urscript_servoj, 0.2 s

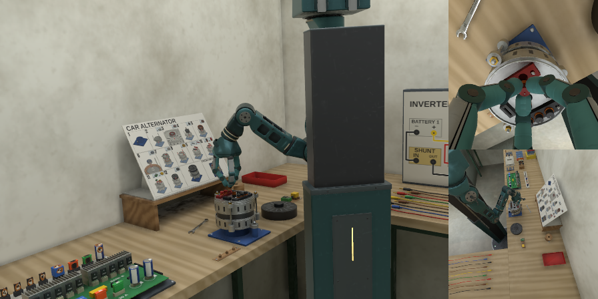R joints -91 1 128 -13 -91 -165, 101 332 173, 0 0 -100, -33 -94 0, 7, tips 0 -10 152, 11 6 152, -11 6 151. Torso joints 823. Base. Camera -1363 408 552, 98 -5 -18, -6 -100 -6
servoj([-1.5802, 0.0175, 2.2329, -0.2205, -1.5853, -2.8722])
rq_move(243)
set_thumb([0.000, -0.010, 0.152])
set_index([0.011, 0.006, 0.152])
set_middle([-0.011, 0.006, 0.151])
set_torso([0.823])
set_base([0.000, 0.000, 0.0000])

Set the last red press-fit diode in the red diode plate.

servoj([-1.5805, 0.0096, 2.2247, -0.2238, -1.5698, -2.8695])
rq_move(255)
set_thumb([0.000, 0.000, 0.147])
set_index([-0.002, -0.001, 0.145])
set_middle([0.002, -0.001, 0.144])
set_base([0.000, 0.000, -0.0001])
